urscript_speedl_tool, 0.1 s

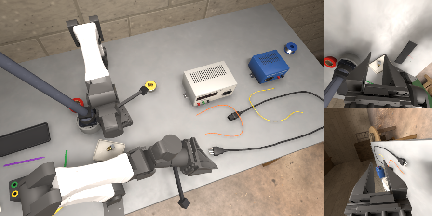R 172 751 181, 91 38 16, -36 93 -11, 30. L -105 797 371, 5 100 7, 51 4 -86, 36. Camera 915, 2 88 47, 100 -2 0

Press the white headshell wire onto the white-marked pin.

speedl(in_tool([0.000, 0.000, 0.000, 0.00, 0.00, 0.00]), a=5) # right
rq_move(154) # right
speedl(in_tool([0.007, -0.006, 0.009, 0.05, 0.01, 0.08]), a=5) # left
rq_move(134) # left
